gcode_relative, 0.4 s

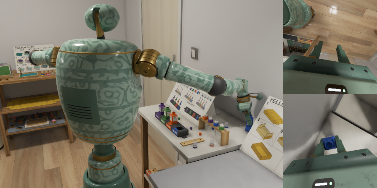R 410 -684 62, -1 -33 -94, -100 7 -1, 33. L 418 385 177, 0 -1 -100, 71 71 -1, 46. Base. Camera -1006 -667 691, 86 38 -33, 40 -92 -3

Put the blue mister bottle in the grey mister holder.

T1 G91 G1 X-14.7 Y23.5 Z57.7 A0.1 B0.0 C-5.5 S0.0
